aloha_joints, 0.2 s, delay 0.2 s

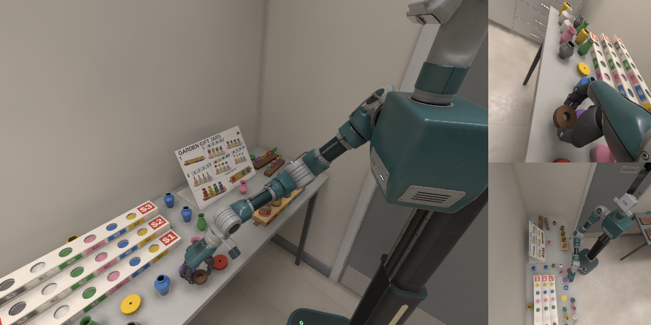R joints 36 6 -60 67 23 -47 17, 560 127 53, 0 1 -100, 80 60 1, 40, tips 15 18 125, 24 73 126, 7 73 125, -10 40 59, -21 40 53. Torso joints 913. Base. Camera 349 553 780, 15 -84 -53, -98 -19 3
[0.620, 0.096, -1.040, 1.161, 0.403, -0.819, 0.294, 0.42, 0.015, 0.018, 0.125, 0.024, 0.073, 0.126, 0.007, 0.073, 0.125, -0.010, 0.040, 0.059, -0.021, 0.040, 0.053, 0.913, 0.000, 0.000, 0.000]

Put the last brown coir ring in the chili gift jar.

[0.452, 0.343, -0.949, 1.585, 0.253, -1.009, 0.537, 0.26, 0.016, 0.034, 0.122, 0.023, 0.066, 0.125, 0.006, 0.067, 0.123, -0.010, 0.042, 0.056, -0.021, 0.040, 0.052, 0.912, 0.000, 0.000, -0.001]
